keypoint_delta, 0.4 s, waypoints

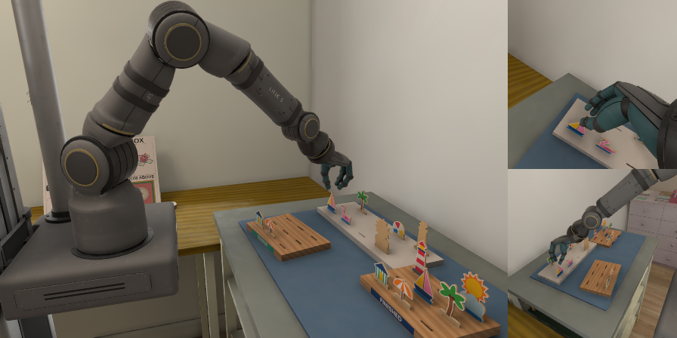R 186 302 881, -3 94 34, 96 -6 26, 14, tips 12 26 105, 18 52 106, 3 52 106. Base. Camera 396, -1 28 96, 100 4 0

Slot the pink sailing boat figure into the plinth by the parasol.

R501518500503500502495500499t500503500i499498500m500499500 B500500500
